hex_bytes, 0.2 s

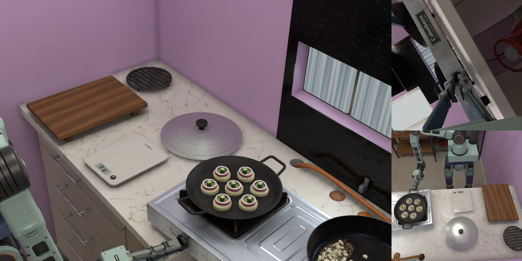R -45 1047 980, 87 5 50, -17 96 20, 11. Base. Camera 1101, 1 57 82, 100 -2 0

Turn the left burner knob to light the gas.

7FB8037FF88D7FF5EAF22800800800
